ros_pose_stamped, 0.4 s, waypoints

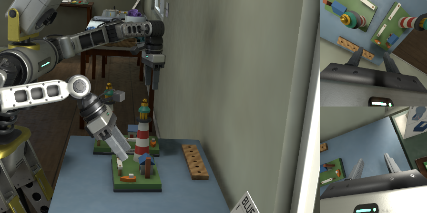R 461 -369 251, 61 6 -79, 9 -100 0, 60. L 445 224 294, 0 -1 -100, -52 86 -1, 60. Base. Camera 680 -1565 728, -10 96 -28, 99 13 6
right_pose: {position: {x: 0.4610, y: -0.3692, z: 0.2511}, orientation: {x: -0.945, y: -0.042, z: -0.325, w: 0.015}}
right_gripper: {position: 0.0595}
left_pose: {position: {x: 0.4452, y: 0.2245, z: 0.2940}, orientation: {x: -0.267, y: 0.964, z: -0.003, w: 0.000}}
left_gripper: {position: 0.0595}
base: {forward: 0.0000, left: 0.0000, turn_left: 0.000}

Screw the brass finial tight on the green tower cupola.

right_pose: {position: {x: 0.4609, y: -0.3689, z: 0.2517}, orientation: {x: -0.945, y: -0.042, z: -0.325, w: 0.015}}
left_pose: {position: {x: 0.4483, y: 0.3199, z: 0.2626}, orientation: {x: -0.398, y: 0.918, z: -0.001, w: -0.002}}
